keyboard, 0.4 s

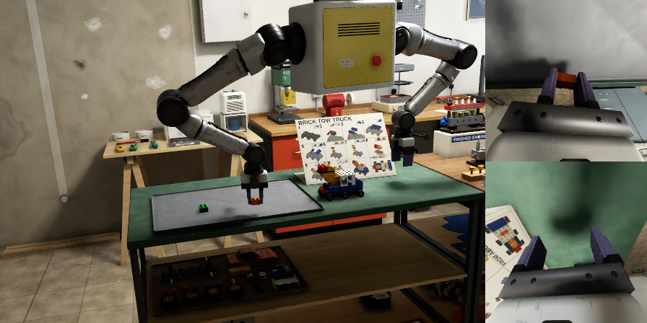R 634 514 1786, 0 100 0, 22 0 -97, 76. L 14 553 1523, 0 100 0, 100 0 0, 31. Camera 1436, -1 26 97, 100 6 0

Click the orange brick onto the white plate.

L> d73 r33 w33 e15 x30
